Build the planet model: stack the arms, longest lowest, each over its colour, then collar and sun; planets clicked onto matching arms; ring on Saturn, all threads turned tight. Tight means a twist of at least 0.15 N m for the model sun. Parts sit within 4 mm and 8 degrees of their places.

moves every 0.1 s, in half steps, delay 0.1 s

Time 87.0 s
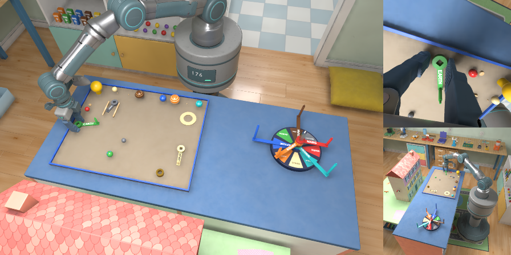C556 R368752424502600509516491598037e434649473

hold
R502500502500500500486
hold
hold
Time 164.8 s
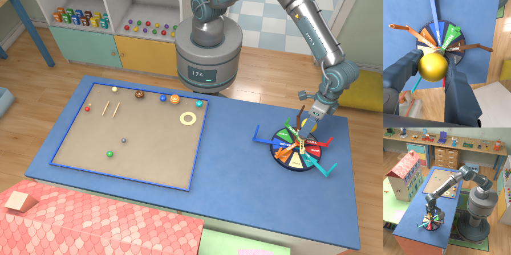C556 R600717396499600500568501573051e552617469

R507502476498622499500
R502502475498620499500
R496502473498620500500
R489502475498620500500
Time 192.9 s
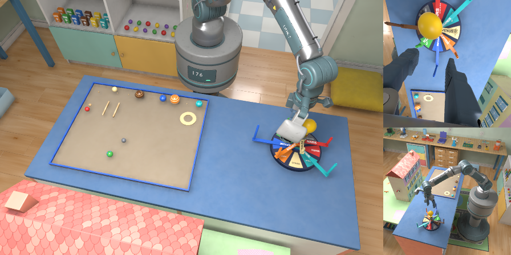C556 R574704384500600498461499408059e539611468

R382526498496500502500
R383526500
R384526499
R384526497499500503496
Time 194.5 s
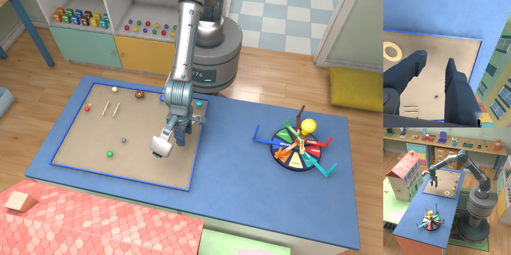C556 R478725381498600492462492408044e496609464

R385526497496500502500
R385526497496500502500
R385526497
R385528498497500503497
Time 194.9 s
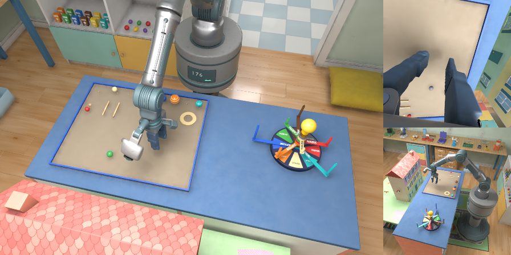C556 R451731380497599490462490408040e481616461

R385528498
R386526499497500503500
R385526498496500502500
R387528497496500502496
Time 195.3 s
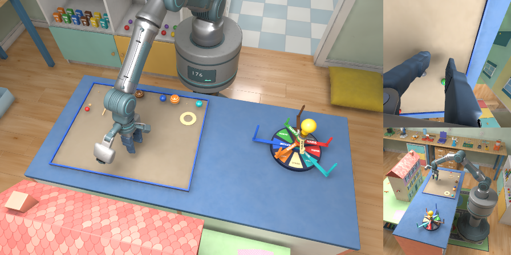C556 R431736379496599489462489408037e472623460

R394530498
R408530499497500503500
R432528499
R458526499
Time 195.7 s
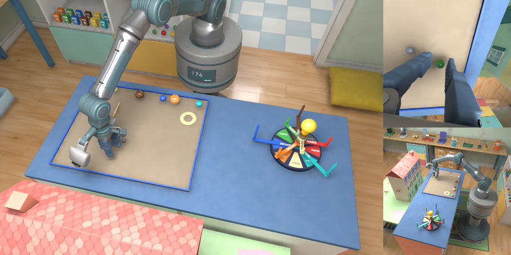C556 R410742379496599488462487408033e460635458

R482516499
hold
hold
R503500501
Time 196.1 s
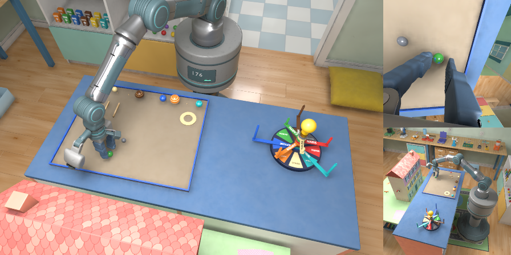C556 R406745379495599488462487408033e457640457

hold
hold
R503500501
R504500500
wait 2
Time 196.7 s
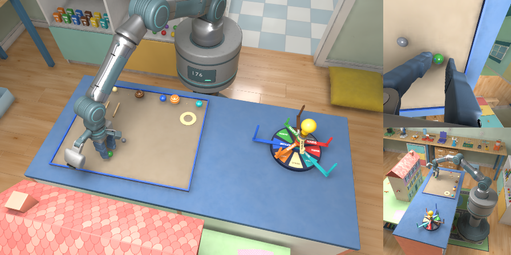C556 R406745378495599487462486408033e457639457

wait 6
R502518505
R504534509
R504540509
R503528507
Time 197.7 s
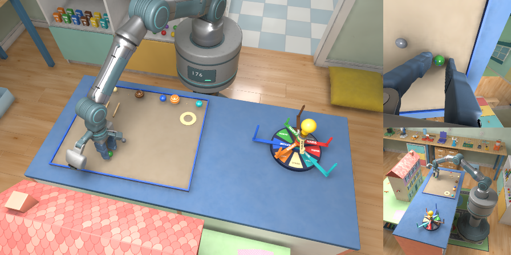C556 R406748379495599487462486408033e457640457

R502516505
hold
R503500501
R503500501498500501483
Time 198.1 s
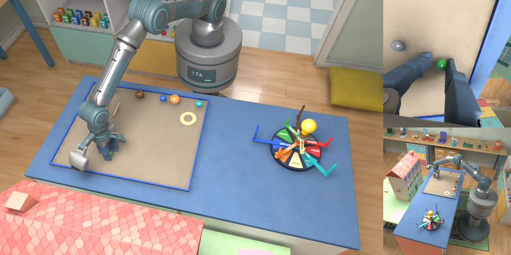C556 R407752380495599487462486408033e456642457

hold
hold
hold
hold
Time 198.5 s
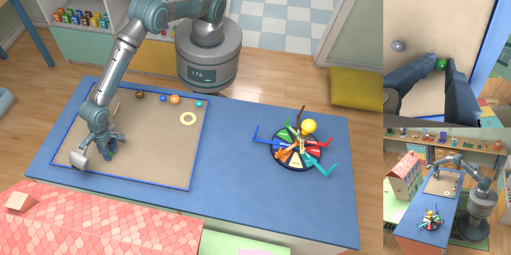C556 R407752380495599487462486408024e456641457

hold
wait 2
R517482503
R538464507
R568456511
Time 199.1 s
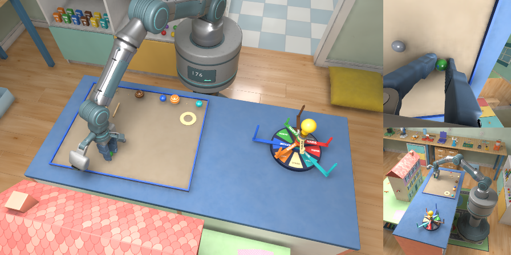C556 R408751380495599487462486408024e457640457

R591464517
R607472518502500499500
R611474518
R613476517
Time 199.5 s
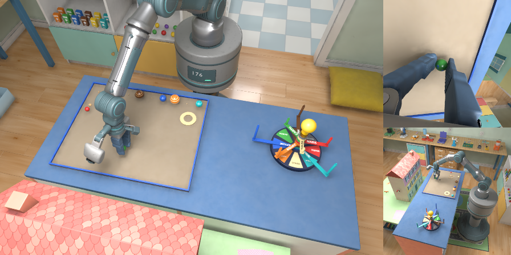C556 R424743383494599486462485409024e467626460

R613476517
R612478520
R611478518
R612478520
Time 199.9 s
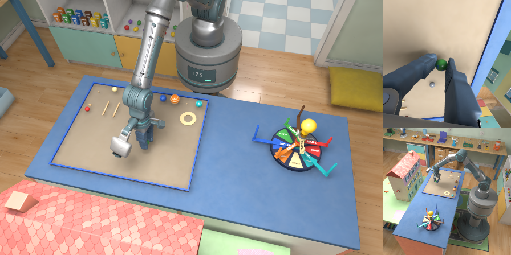C556 R447738386494599487462485408024e479615463

R611478518
R612476520
R611476518
R611476518
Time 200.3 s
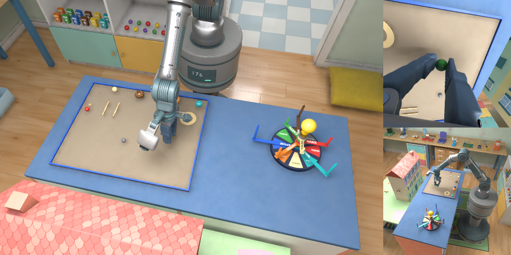C556 R470733390494599487462486408024e492607467

R611478518
R611478518
R611478518
R611476518
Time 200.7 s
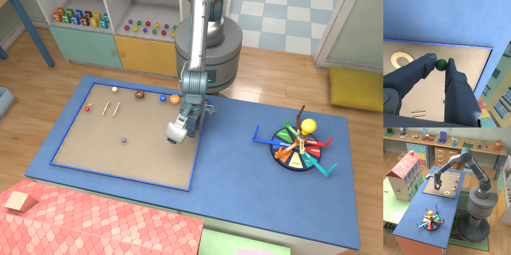C556 R493728393494599487462486408024e503601472

R612478520
R611478518
R609478519
R609476519
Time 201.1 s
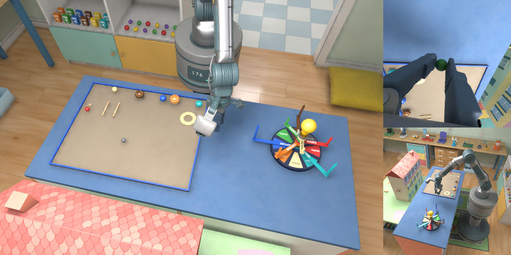C556 R516724397495599487462486408024e514598477

R609476519
R611478518
R611478518
R611478518500500500500
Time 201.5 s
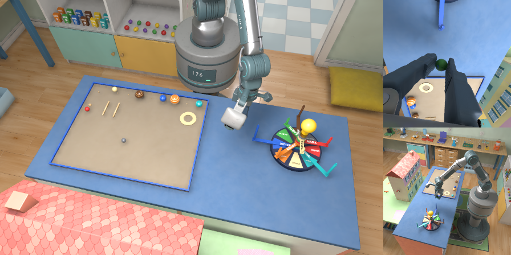C556 R539719400495599487462486408024e523596481

R609478519
R609478519
R609482519
R600498518
